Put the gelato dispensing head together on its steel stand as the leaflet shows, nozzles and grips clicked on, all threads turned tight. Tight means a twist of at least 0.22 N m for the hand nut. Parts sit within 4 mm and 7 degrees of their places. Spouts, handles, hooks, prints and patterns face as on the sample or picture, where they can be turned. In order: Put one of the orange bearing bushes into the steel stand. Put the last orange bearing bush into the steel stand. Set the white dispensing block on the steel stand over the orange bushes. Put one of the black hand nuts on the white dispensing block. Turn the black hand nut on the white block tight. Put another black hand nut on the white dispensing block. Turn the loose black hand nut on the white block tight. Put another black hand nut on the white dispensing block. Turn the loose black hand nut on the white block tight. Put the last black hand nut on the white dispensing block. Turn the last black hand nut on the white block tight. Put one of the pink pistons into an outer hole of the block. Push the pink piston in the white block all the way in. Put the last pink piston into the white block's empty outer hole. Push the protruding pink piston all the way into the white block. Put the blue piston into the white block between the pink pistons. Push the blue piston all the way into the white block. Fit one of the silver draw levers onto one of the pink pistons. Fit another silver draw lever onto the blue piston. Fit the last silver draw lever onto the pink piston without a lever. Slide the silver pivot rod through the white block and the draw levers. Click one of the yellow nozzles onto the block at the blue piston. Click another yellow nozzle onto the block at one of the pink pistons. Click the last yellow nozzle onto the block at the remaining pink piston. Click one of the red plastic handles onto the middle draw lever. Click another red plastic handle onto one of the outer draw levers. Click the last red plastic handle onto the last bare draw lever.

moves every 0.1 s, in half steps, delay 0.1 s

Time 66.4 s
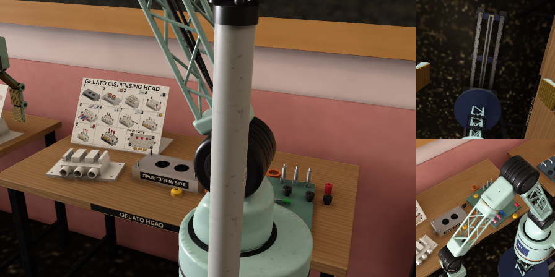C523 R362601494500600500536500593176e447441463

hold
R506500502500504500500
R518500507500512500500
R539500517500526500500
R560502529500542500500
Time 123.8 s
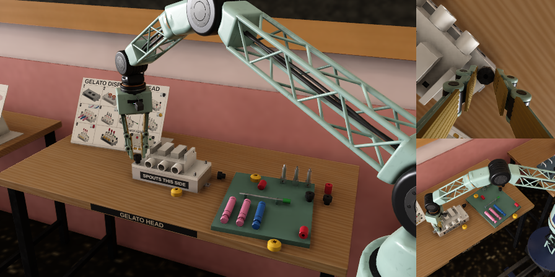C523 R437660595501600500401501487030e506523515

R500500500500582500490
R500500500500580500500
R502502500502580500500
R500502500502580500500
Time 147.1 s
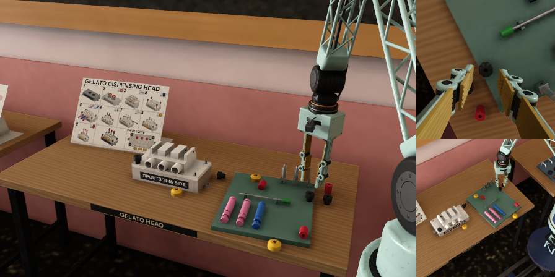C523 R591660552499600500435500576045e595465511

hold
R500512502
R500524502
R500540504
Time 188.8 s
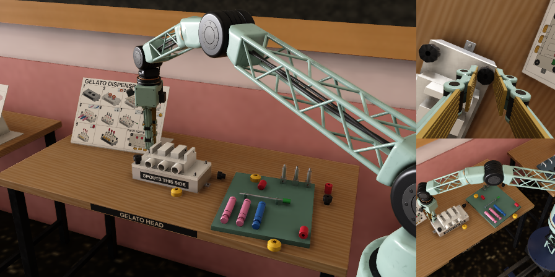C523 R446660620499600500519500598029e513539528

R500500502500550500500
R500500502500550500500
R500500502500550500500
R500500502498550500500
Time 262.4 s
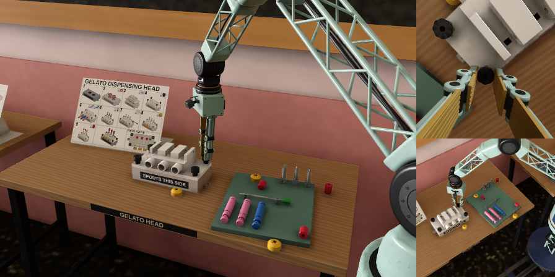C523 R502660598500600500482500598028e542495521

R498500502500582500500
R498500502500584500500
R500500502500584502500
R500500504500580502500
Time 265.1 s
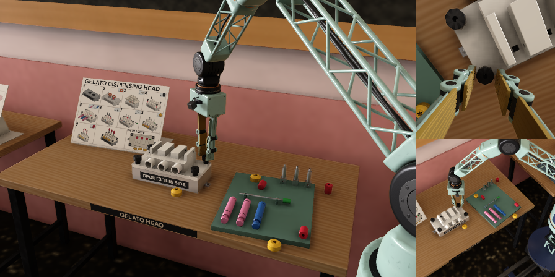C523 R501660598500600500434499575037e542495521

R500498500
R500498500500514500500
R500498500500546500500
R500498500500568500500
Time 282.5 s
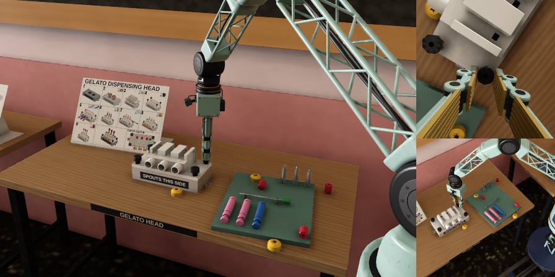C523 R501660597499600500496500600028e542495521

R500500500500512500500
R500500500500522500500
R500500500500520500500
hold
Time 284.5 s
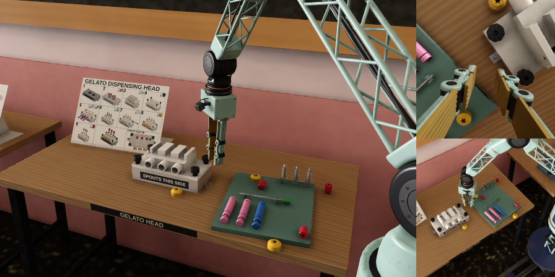C523 R512656575499600502447498585036e547478509

R539506413496432498500
R538506415496432498496
R538506417496436498500
R534508424496442498500
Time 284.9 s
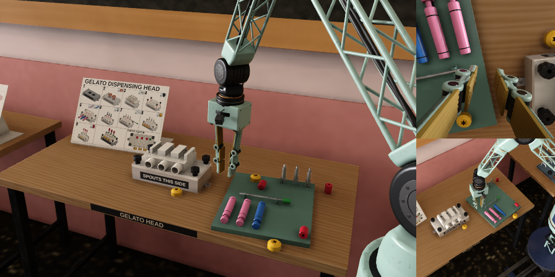C523 R520657556499600502413498548032e549471503

R524522446496456498500
R515534467496472498500
R507538486
R502530494
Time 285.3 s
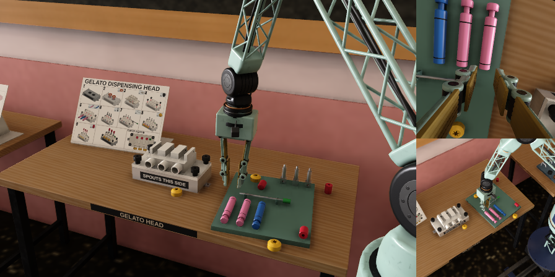C523 R524663548500600500404500527032e549472504

R500516500
R500504500500500500500
hold
R500500500
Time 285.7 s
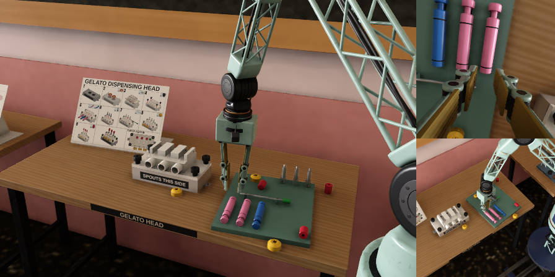C523 R524665547500600500404500527032e548473505

hold
hold
R498512500
R498526500
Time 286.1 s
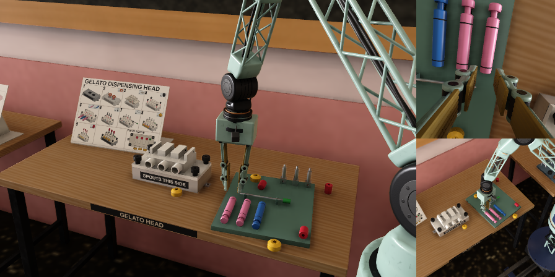C523 R524666547500600500404500527032e547474505

R498540502
R500546500
R500540500
R500526500
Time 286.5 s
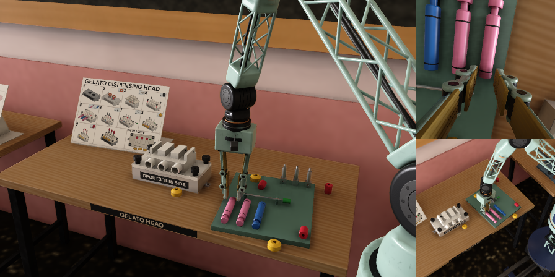C523 R524675548500600500404500527032e544481511

R500510500
hold
hold
R502500500500500500484
R500500500
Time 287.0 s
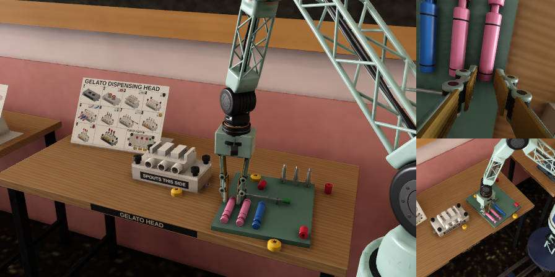C523 R524677548500600500404500527032e544482511

R500500500
hold
hold
hold
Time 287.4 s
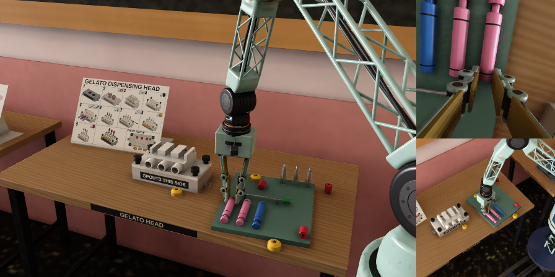C523 R524677548500600500404500527022e544482511

R500500500500500500492
hold
hold
R500486500
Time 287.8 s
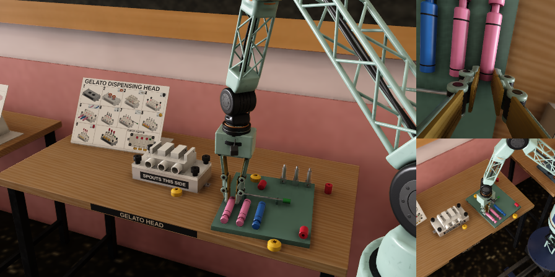C523 R524677548500600500404500527022e544482511

R498474500500502500500
R492462497500510500500
R484462497500522500500
R471470492498542500500
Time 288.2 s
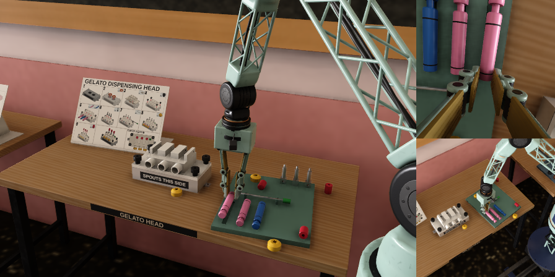C523 R522670547500600501406499535022e545476507

R458484493498560500500
R450490492498568500500
R449488490500570500500
R449488488500570500500
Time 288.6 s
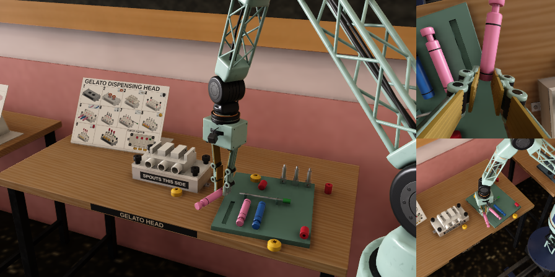C523 R513667545501600500434500575022e540475502

R449490490500570502500
R448488492500572502500
R451488490500572502500
R451488490500572502500
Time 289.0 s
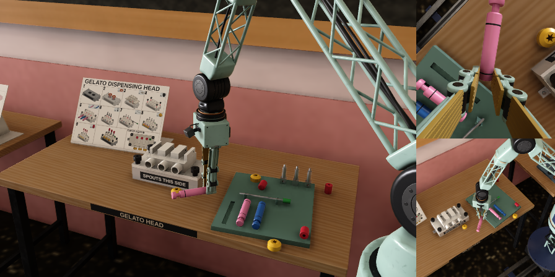C523 R502664543501600500482500598022e534475498

R449490490500570502500
R449490488500570502500
R449490490500572502500
R451488490500572502500
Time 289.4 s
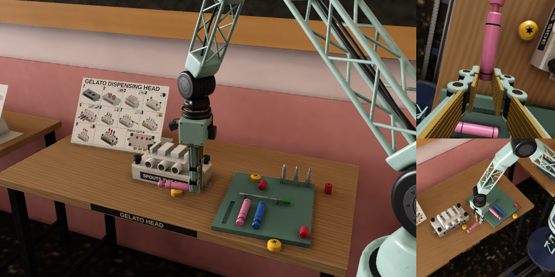C523 R490662541501600501535499594022e528476494

R451488490500570502500
R449488490500570502500
R451490490500572502500
R449490490500572502500
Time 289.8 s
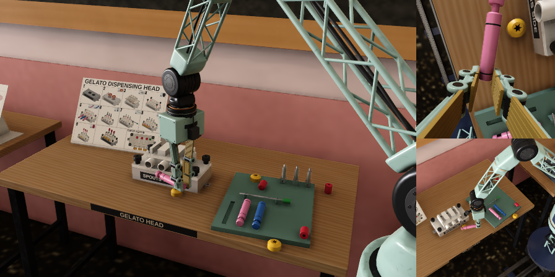C523 R481660539501600500574499567022e524476491

R449488488500570502500
R449490490500570502500
R451490490500572502500
R451490490500570502500
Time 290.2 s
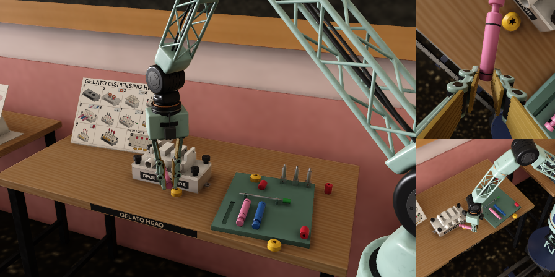C523 R468657537501600500599499512022e518478487

R451490488500568502500
R458496493502560502500
R468506500502546502500
R485524511500528502500
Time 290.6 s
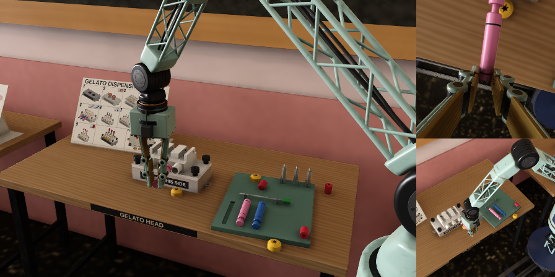C523 R459656535501600500595499468022e513480485

R500538520500512502500
R510532525
R510514523
hold
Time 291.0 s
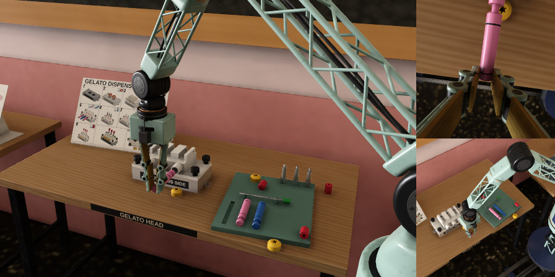C523 R460662540500600499593500463022e513484490

R502500504
hold
hold
hold
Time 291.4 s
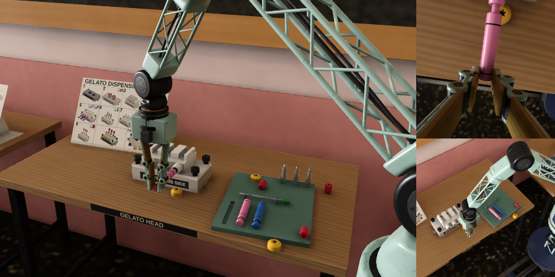C523 R461662540500600500593500463022e513484490

R502502504500502500500
R503502510
R503502512
R503500510
R503500508502502500500
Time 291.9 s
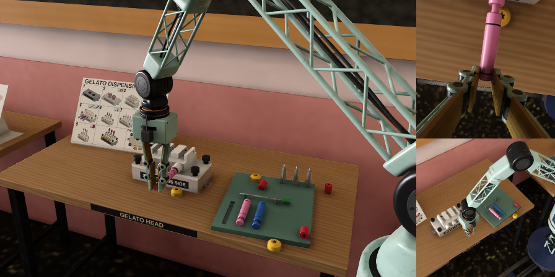C523 R461663542500600500593500463022e513485492

R503500508
R503500508
R503500508
R504500506
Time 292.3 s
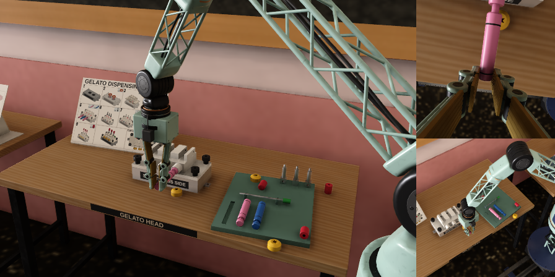C523 R462663544500600500592500462022e514485492

hold
hold
hold
R505500512
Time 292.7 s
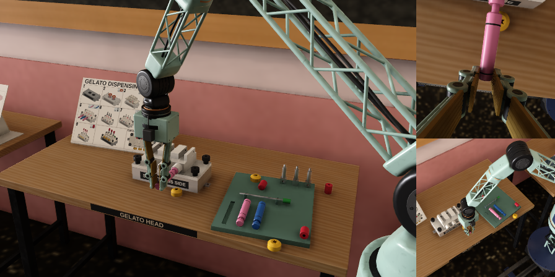C523 R462663544500600500593500462022e514485492

R510500523
R515500535
R519502546
R520502552
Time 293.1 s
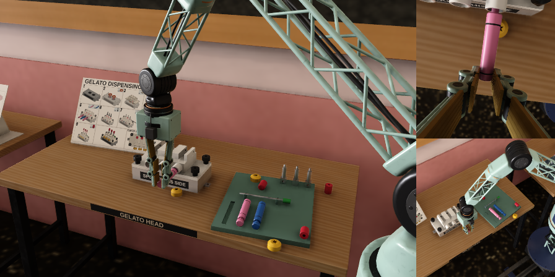C523 R464662549500600500593500462022e516486495

R520500552
R520500550
R522502552
R522502552
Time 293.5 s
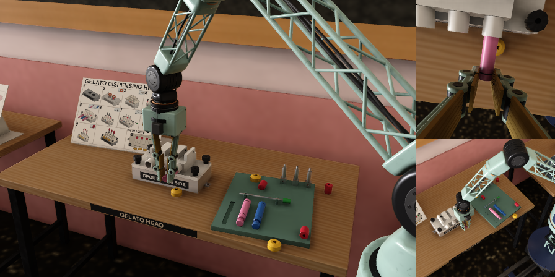C523 R468662559500600500593500462022e519489501

R520502550
R517502541502500498500
R514502533
R508500521
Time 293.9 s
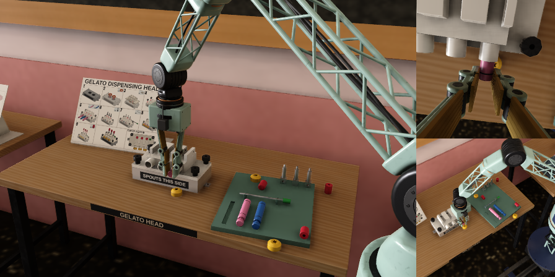C523 R471663566500600500593500462022e521491505

R507500515502500500510
R505500510502500500509
R503500508
hold
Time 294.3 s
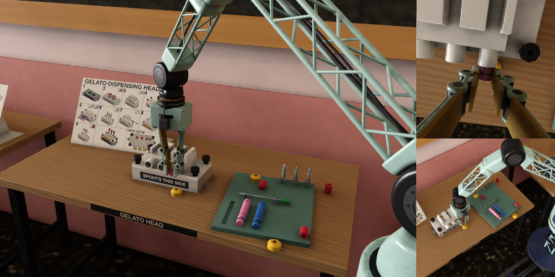C523 R472663568500600500593500462031e522491505

hold
hold
hold
R496500494
